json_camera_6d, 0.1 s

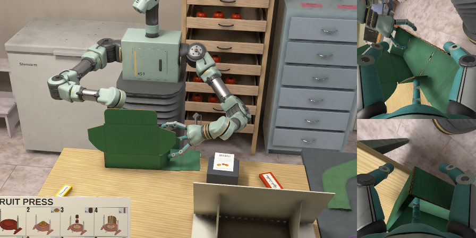R -276 123 1971, -8 88 47, 99 11 -4, 104, tips 0 -60 147, 51 30 147, -53 30 146. L -31 89 1912, -89 22 39, 40 -2 92, 124, tips 0 69 147, 60 -35 147, -62 -35 147. Base. Camera 1938, 2 -86 -51
{"right": {"position": [-0.276, 0.123, 1.971], "rotation": [0.089, -0.468, 0.879, 0.993, 0.108, -0.043], "gripper": 0.104, "thumb": [0.000, -0.060, 0.147], "index": [0.051, 0.030, 0.147], "middle": [-0.053, 0.030, 0.146]}, "left": {"position": [-0.031, 0.089, 1.912], "rotation": [-0.212, -0.974, 0.075, 0.401, -0.017, 0.916], "gripper": 0.124, "thumb": [0.000, 0.069, 0.147], "index": [0.060, -0.035, 0.147], "middle": [-0.062, -0.035, 0.147]}, "base": [0.000, 0.000, 0.000]}

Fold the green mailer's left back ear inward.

{"right": {"position": [-0.279, 0.132, 1.982], "rotation": [0.089, -0.522, 0.848, 0.991, 0.135, -0.020], "gripper": 0.090, "thumb": [0.000, -0.060, 0.147], "index": [0.052, 0.030, 0.147], "middle": [-0.043, 0.026, 0.149]}, "left": {"position": [-0.030, 0.106, 1.891], "rotation": [-0.293, -0.954, 0.059, 0.267, -0.023, 0.963], "gripper": 0.118, "thumb": [0.000, 0.068, 0.147], "index": [0.057, -0.033, 0.147], "middle": [-0.060, -0.035, 0.147]}, "base": [0.000, 0.000, 0.000]}
